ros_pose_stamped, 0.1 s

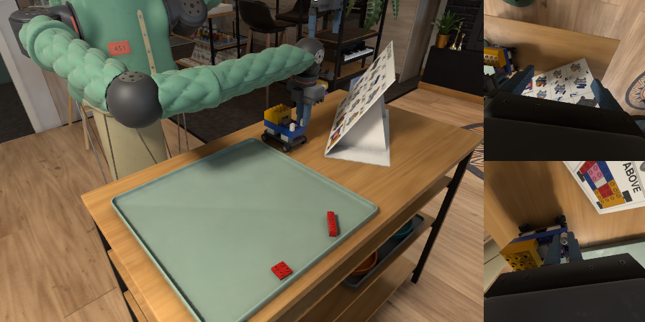R 605 356 95, 0 0 -100, 100 8 0, 15. L 437 600 301, 0 0 -100, 0 100 0, 110. Base. Camera 1260 -322 558, -69 46 -55, 57 82 -3
right_pose: {position: {x: 0.6054, y: 0.3559, z: 0.0949}, orientation: {x: 0.679, y: 0.734, z: 0.000, w: 0.000}}
right_gripper: {position: 0.0145}
left_pose: {position: {x: 0.4371, y: 0.5999, z: 0.3005}, orientation: {x: 0.000, y: -1.000, z: 0.001, w: 0.001}}
left_gripper: {position: 0.1100}
base: {forward: 0.0000, left: 0.0000, turn_left: 0.000}

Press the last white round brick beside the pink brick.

right_pose: {position: {x: 0.6053, y: 0.3564, z: 0.0907}, orientation: {x: 0.679, y: 0.734, z: 0.000, w: -0.001}}
right_gripper: {position: 0.0000}
left_pose: {position: {x: 0.4377, y: 0.6003, z: 0.3003}, orientation: {x: 0.000, y: -1.000, z: 0.001, w: 0.002}}
base: {forward: 0.0000, left: 0.0001, turn_left: 0.000}
